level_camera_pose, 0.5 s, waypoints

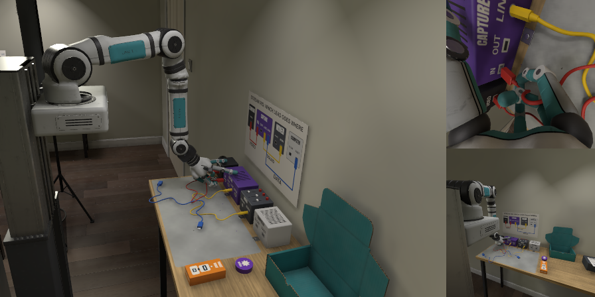R -1 719 1367, 61 77 19, -77 52 37, 84, tips 0 -124 124, 4 -4 137, -12 -17 93, -5 4 137, -112 -36 130. Base. Camera 745, 2 37 93, 100 -5 0
R500680592561577519423552537084t500500500i500500500m500500500r500500500l500500500 B500500500

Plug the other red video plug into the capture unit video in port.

R500681592561577519423552537083t500499500i493505495r507494493
